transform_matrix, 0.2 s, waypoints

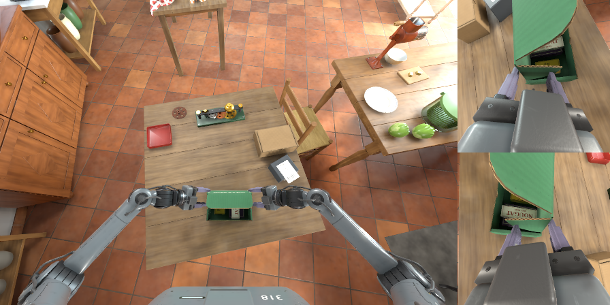R 308 -117 169, 10 69 -71, 92 20 33, 58. L 308 111 169, 10 -70 -71, -92 22 -33, 58. Base. Head 0 69. Camera 216 0 986, 36 0 -93, 0 -100 0
right matrix: -0.375 0.921 0.103 0.308 0.691 0.204 0.693 -0.117 0.618 0.331 -0.713 0.169; gripper: 0.058
left matrix: -0.385 -0.918 0.095 0.308 -0.686 0.216 -0.695 0.111 0.617 -0.333 -0.713 0.169; gripper: 0.058
base: 0.000 0.000 0.000
head: -0.001 1.199

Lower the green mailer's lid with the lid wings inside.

right matrix: -0.467 0.858 0.214 0.268 0.689 0.202 0.696 -0.117 0.554 0.472 -0.685 0.139
left matrix: -0.473 -0.856 0.209 0.268 -0.688 0.211 -0.694 0.111 0.550 -0.472 -0.689 0.139
head: 0.002 1.199
